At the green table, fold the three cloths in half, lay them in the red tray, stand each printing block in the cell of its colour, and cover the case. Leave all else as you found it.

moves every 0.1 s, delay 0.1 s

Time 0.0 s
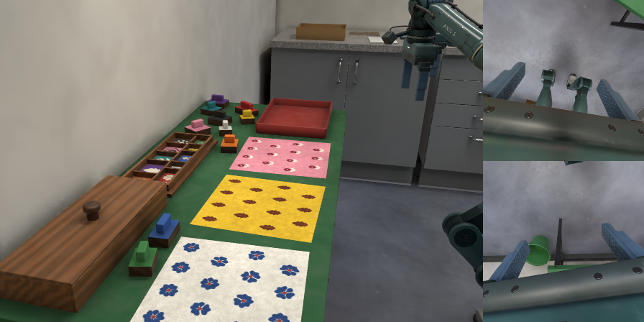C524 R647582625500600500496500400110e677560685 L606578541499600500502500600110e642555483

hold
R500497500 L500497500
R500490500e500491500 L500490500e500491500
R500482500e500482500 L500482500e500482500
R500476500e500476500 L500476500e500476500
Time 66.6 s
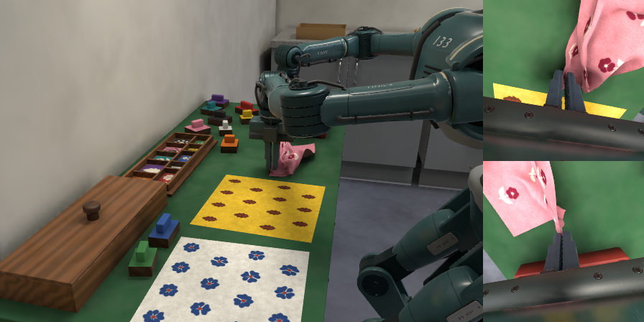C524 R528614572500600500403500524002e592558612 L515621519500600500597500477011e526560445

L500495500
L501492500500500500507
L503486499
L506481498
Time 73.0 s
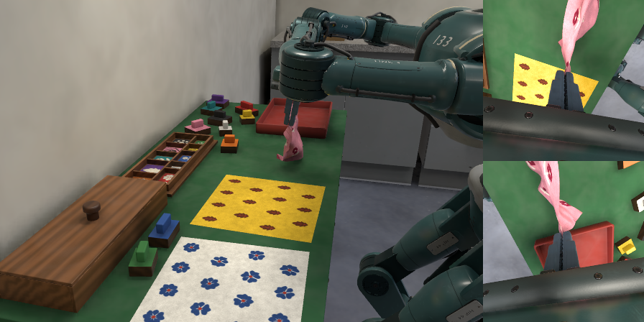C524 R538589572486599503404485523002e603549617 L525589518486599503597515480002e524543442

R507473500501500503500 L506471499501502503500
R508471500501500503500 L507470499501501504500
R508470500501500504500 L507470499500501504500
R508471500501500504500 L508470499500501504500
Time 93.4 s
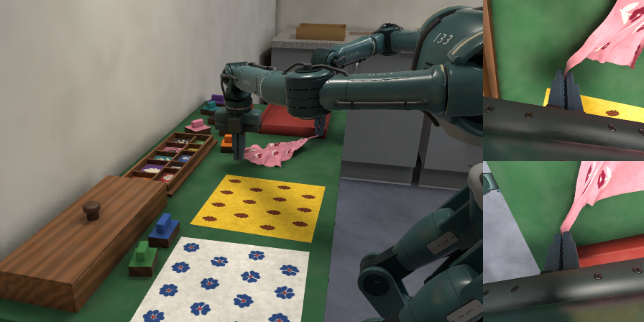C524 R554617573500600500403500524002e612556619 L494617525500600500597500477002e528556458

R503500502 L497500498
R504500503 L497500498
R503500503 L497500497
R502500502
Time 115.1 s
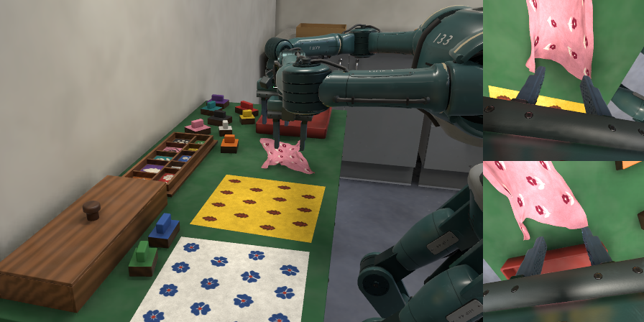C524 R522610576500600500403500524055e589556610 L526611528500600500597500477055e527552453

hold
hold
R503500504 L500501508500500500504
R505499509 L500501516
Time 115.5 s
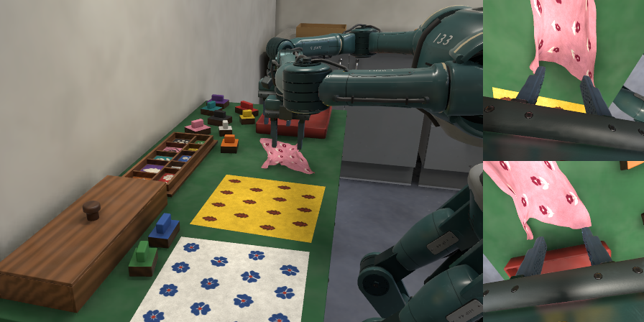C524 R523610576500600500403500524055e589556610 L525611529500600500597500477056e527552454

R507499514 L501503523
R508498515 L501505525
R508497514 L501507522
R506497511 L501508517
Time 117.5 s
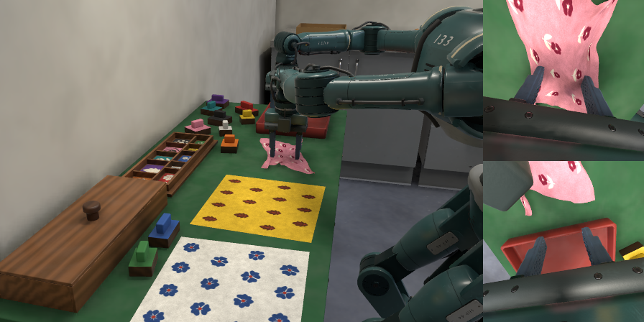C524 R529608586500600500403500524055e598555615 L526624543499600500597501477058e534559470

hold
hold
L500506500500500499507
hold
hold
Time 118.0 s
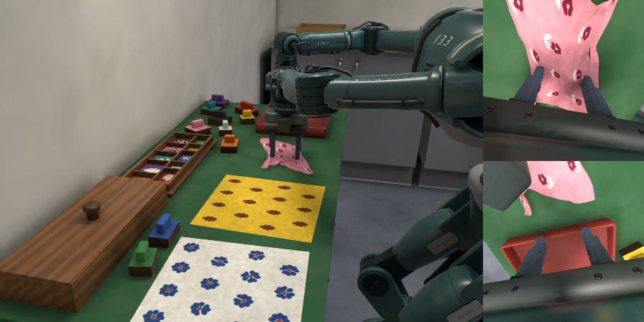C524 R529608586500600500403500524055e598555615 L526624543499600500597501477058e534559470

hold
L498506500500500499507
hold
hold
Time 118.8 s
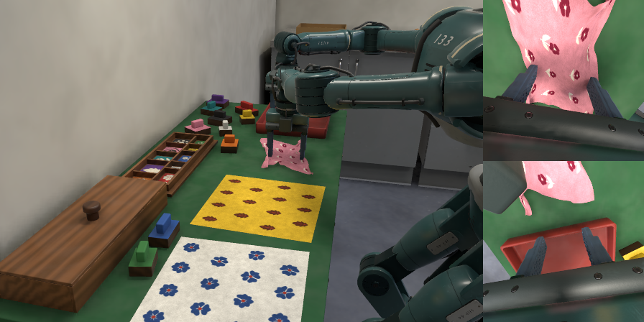C524 R529608586500600500403500524055e598555615 L526624543499600500597501477077e534559470

hold
L497506499500500499507
hold
hold
hold
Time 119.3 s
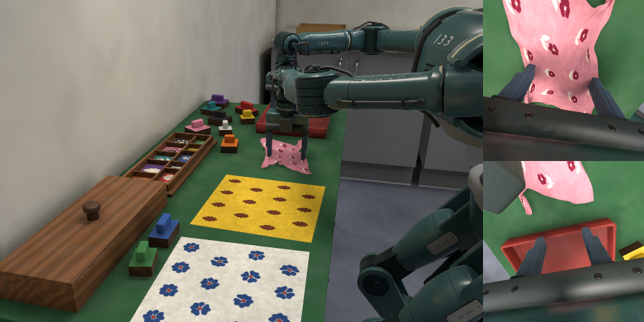C524 R529608586500600500403500524055e598555615 L526624544499600500597501477083e534559469

L497506499499500499508
hold
hold
L496506499500500499500
L496506499500500499507
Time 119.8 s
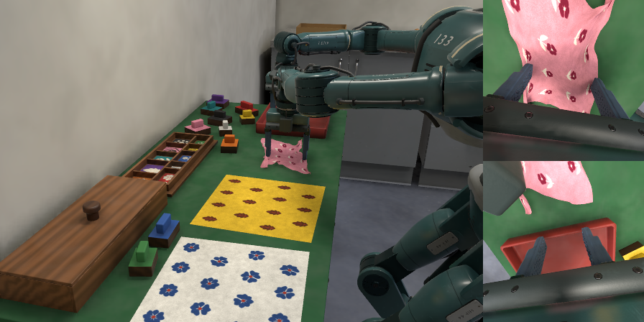C524 R529608586500600500403500524055e598555615 L527624544499600500597501477090e534559470

hold
hold
hold
L499506498500500499507
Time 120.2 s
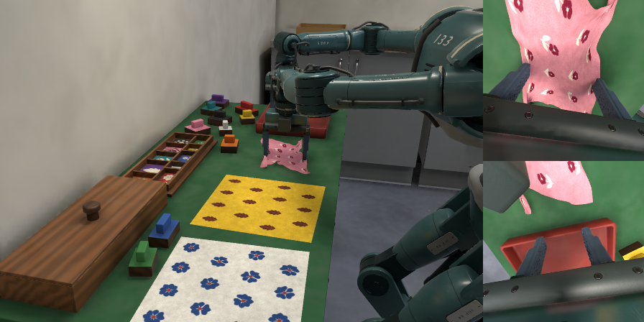C524 R529608586500600500403500524055e598555615 L526624544499600500597501477096e534559470

hold
hold
hold
L498506498499500499507
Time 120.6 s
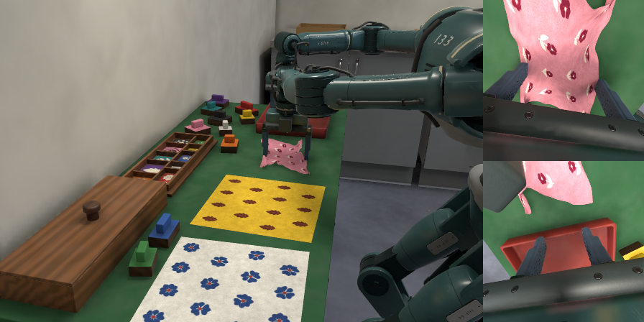C524 R529608586500600500403500524055e598555615 L526624544499600501597501477103e534559469

hold
hold
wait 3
L498500499
L498494499499500499490
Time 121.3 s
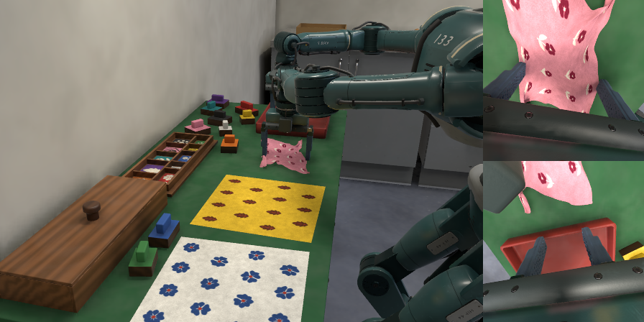C524 R529608586500600500403500524055e598555615 L526624544499600501597501477109e534559469

L499491499500500499490
L501491499500500500490
L500495499500500500487
L499497499500500500474
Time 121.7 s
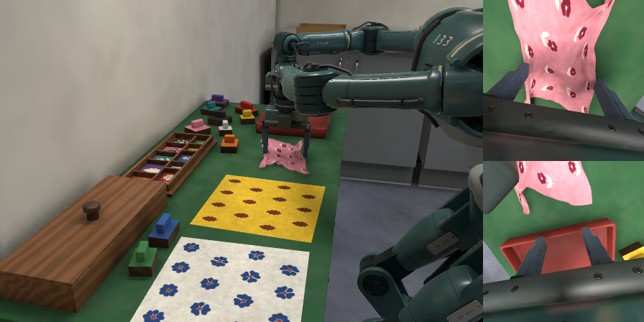C524 R528608586500600500403500524055e598555615 L526621543500600500597500477099e533557469

L499498498
L499499498500500500477
L498499498
L498500497500500500480
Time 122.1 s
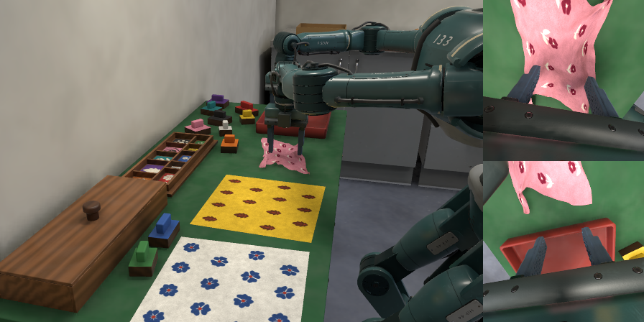C524 R528608586500600500403500524055e598555615 L526620543500600500597500477069e533557468

L498501497
L498502497500500500487
L499503497
L499503497
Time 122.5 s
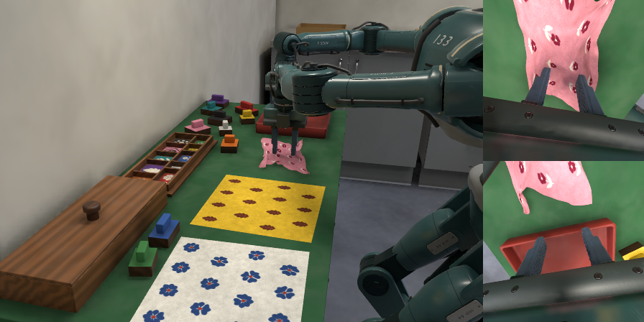C524 R528608586500600500403500524055e598555615 L525620541500600500597500477036e532557467

hold
hold
hold
L500504500
L500508500
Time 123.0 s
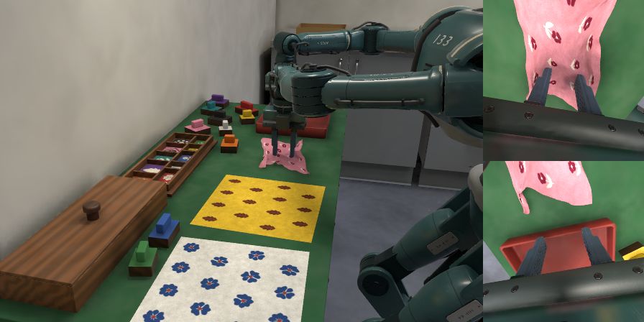C524 R528608586500600500403500524055e598555615 L524621541500600500597500477036e532557466

L500511500
L501510500
L501507500
hold
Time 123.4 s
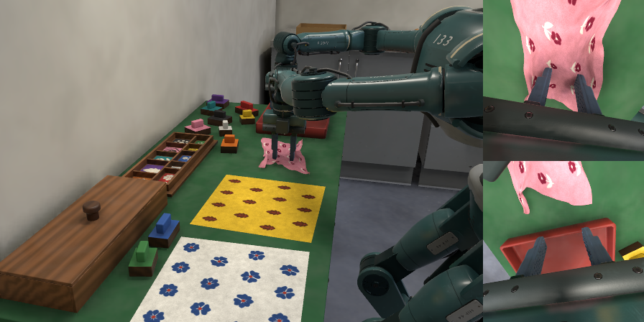C524 R529608586500600500403500524055e598555615 L524624540499600500597501477036e532559466

hold
L501507500500500499504
hold
hold
hold
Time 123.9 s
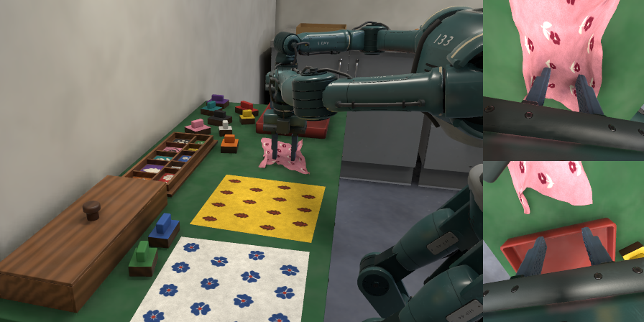C524 R529608586500600500403500524055e598555615 L525624540499600500597501477040e532559466

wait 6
L499507500500500499505
hold
hold
hold
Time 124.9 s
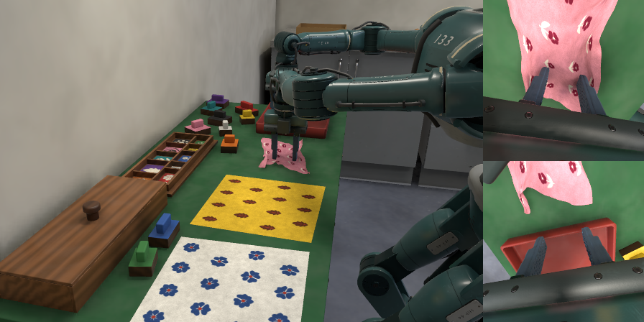C524 R529608586500600500403500524055e598555615 L525624540500600500597500477044e532559466

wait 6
L497507501500500500504
hold
hold
hold
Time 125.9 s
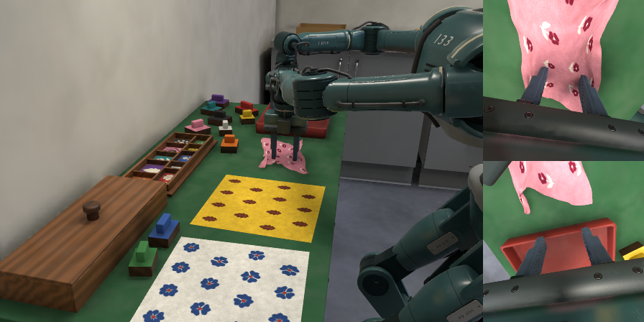C524 R529608586500600500403500524055e598555615 L525624540499600500597501477047e532559467

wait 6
L498507500500500499505
hold
hold
hold
hold
hold
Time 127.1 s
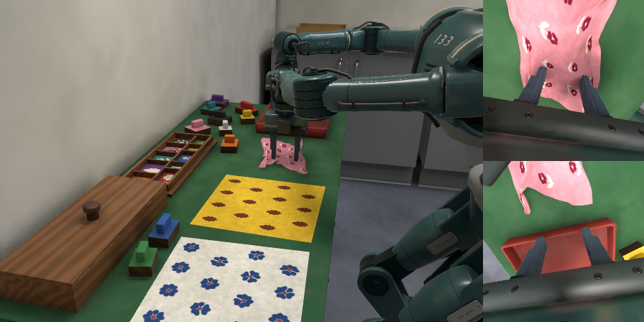C524 R529608586500600500403500524055e598555615 L525624540500600500597500477051e532559467

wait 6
L496507500500500500505
hold
L497507500500500499500
hold
hold
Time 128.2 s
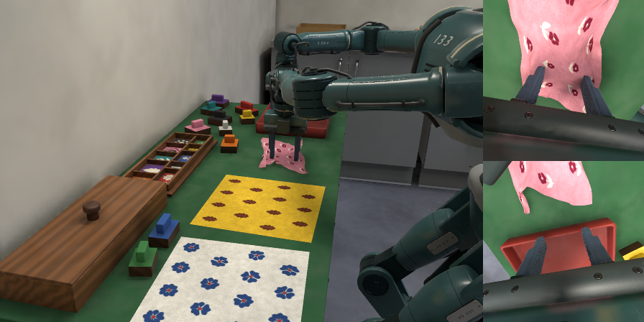C524 R529608586500600500403500524055e598555615 L525624541499600500597501477056e532559467

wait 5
L498507500500500499504
hold
hold
hold
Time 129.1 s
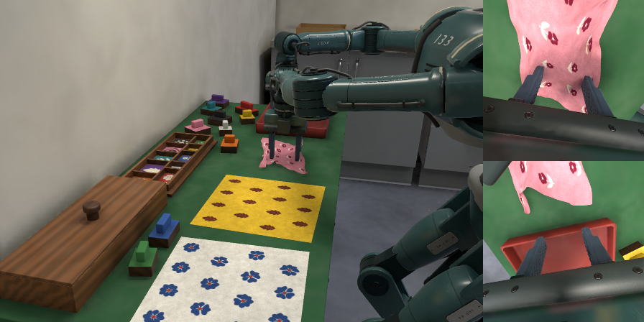C524 R529608586500600500403500524055e598555615 L525624541500600500597500477059e532559467

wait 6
L497507500500500499505
hold
hold
hold
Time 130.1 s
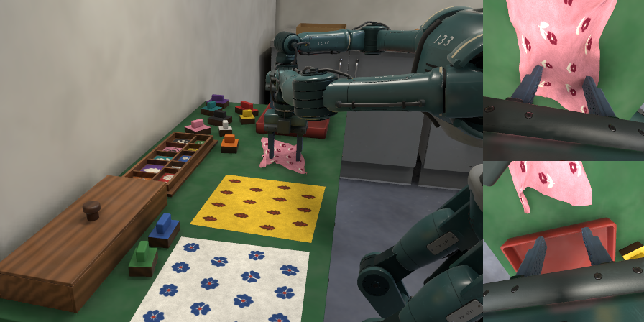C524 R529608586500600500403500524055e598555615 L525624541499600500597501477063e532559467

hold
hold
hold
hold
hold
hold
L497507500500500499505
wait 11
L496507499500500499506
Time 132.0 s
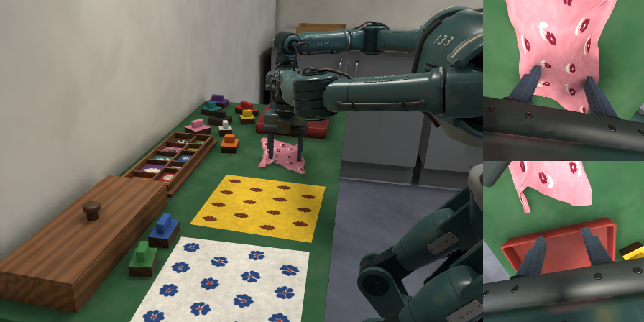C524 R529608586500600500403500524055e598555615 L525624541499600500597501477067e532559467

hold
hold
hold
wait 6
L496507499499500500505
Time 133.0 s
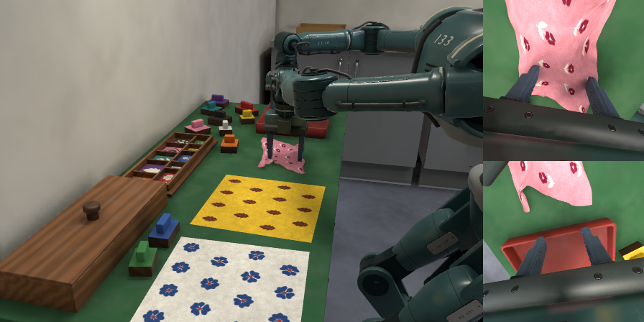C524 R529608586500600500403500524055e598555615 L525624541500600500597501477071e532559466

hold
hold
L498507499500500499500
hold
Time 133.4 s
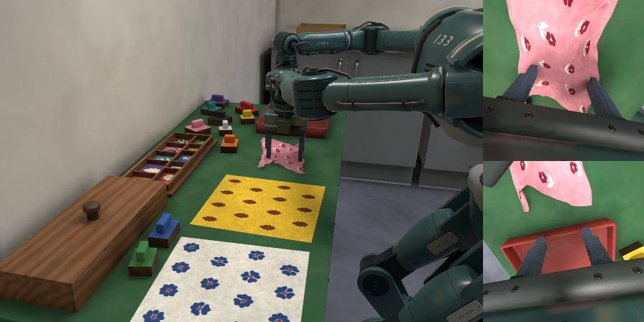C524 R529608586500600500403500524055e598555615 L525624541499600500597501477076e532559467

hold
hold
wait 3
L498507499500500499504
hold
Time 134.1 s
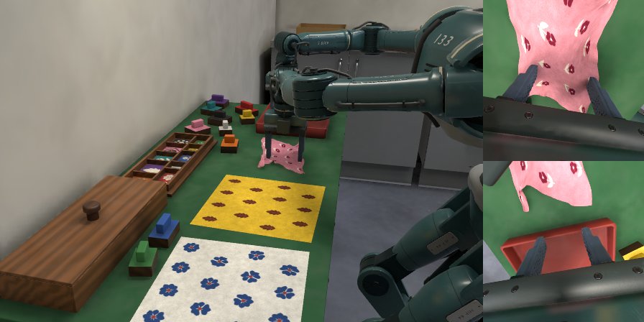C524 R529608586500600500403500524055e598555615 L525624541499600500597501477076e532559467

hold
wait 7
L498507499499500499505
hold
hold
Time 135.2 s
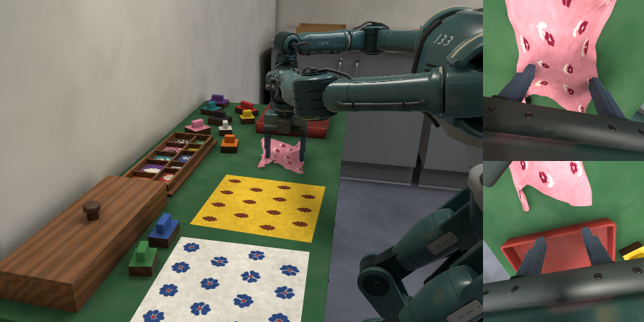C524 R529608586500600500403500524055e598555615 L525624541500600500597500477083e532559467

hold
L497507499500500499500
hold
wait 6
L497496499500500499503
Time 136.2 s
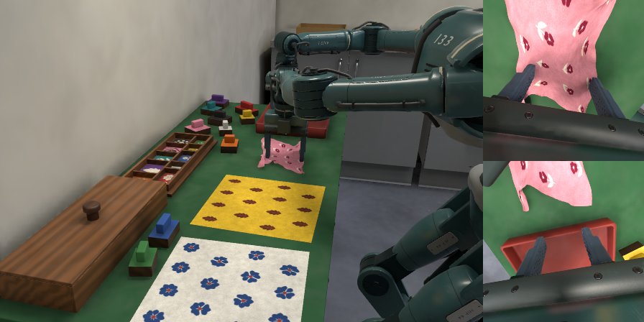C524 R529608586500600500403500524055e598555615 L525624541499600500597501477083e532559466

L497485499500500499490
L498474499500500499490e497485499
L500469497500500500478e496482498
L499469496e496483496
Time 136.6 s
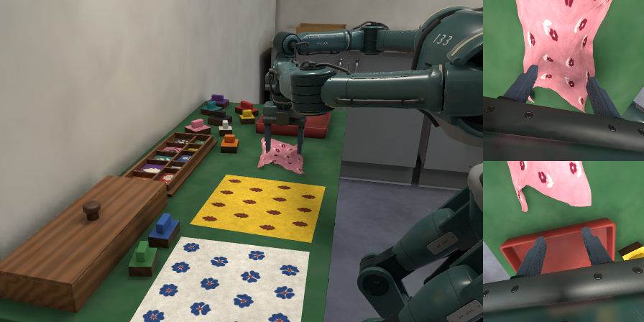C524 R528608586500600500403500524055e598554615 L524616540500600500597500477073e532556466

L498472494500500500482e495484493
R500500500e499499500 L498475493
L499481492
L499487496
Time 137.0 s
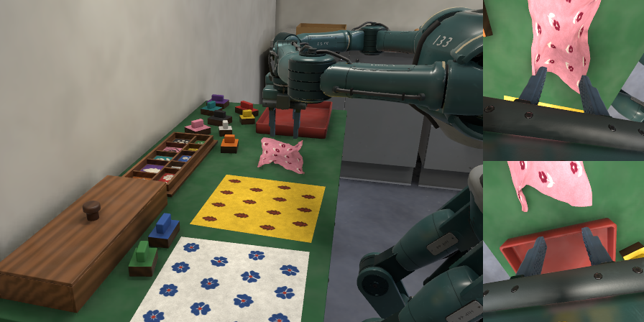C524 R528608586500600500403500524055e598555615 L524605538500600500597500477050e530549463

hold
hold
hold
hold
hold
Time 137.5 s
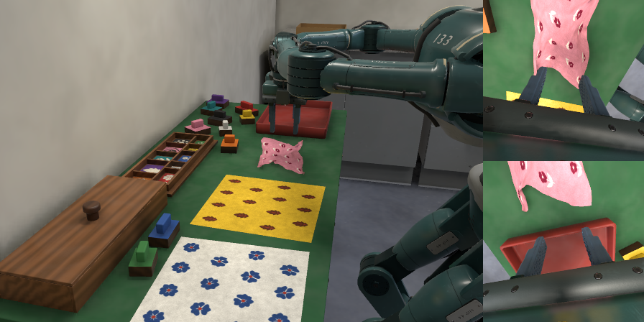C524 R529608586500600500403500524055e598554615 L524603537500600500597500477050e529547462

hold
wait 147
R498498490 L497500489
R496496480 L494500478500500500505
R494494470 L491500468
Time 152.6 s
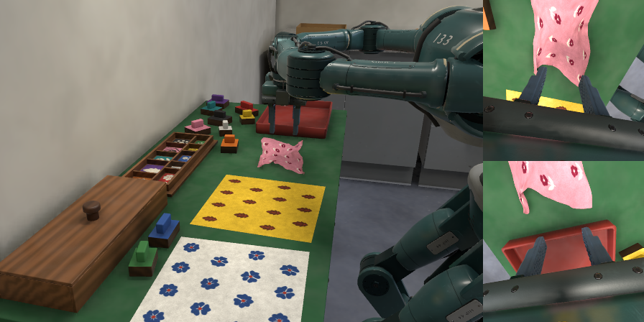C524 R528607584500600500403500524055e597554615 L523603534500600500597500477050e529547460

R493494464500500500504 L490500463
R492495458 L488500457
R491496452 L486500451
R491497450 L486500450
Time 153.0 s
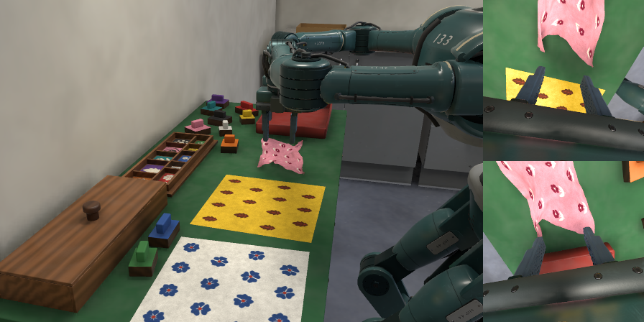C524 R525605568500600500403500524059e589554610 L519603518499600501597501477055e524548445

R491498451 L487500451
R492499453 L488500454e501497457
R492500456e474500476 L489500458499500500505
R493501458e476497476 L489501460
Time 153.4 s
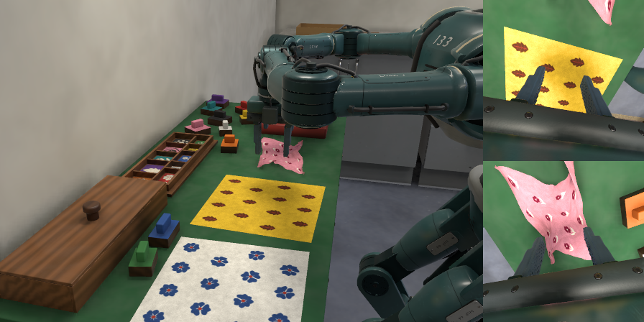C524 R522604550500600500403500524059e576556601 L514603500500600501597501477055e524548425

R493501457e476498473 L489502460500501500500
R493505454500501500500 L488507458
R492506451 L487507456500501500500
R493509450500501500500 L488511455
